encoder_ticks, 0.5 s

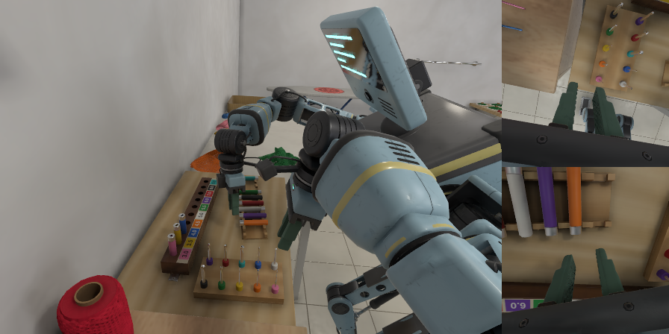R joints 137 17 -107 87 -67 74 42, 526 -29 80, -7 13 -99, -37 92 15, 27. L joints 151 61 -87 132 -74 98 -108, 395 252 225, 26 1 -97, 1 -100 -1, 21. Torso joints 345. Base. Camera 441 647 567, 5 -89 -45, -100 -8 4
3605,2243,835,3037,1284,2890,2529,27,3768,2745,1059,3550,1205,3158,823,21,345,0,0,2048

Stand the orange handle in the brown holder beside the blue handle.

3602,2182,783,3001,1405,3021,2668,27,3768,2746,1059,3550,1205,3158,822,21,345,0,0,2048
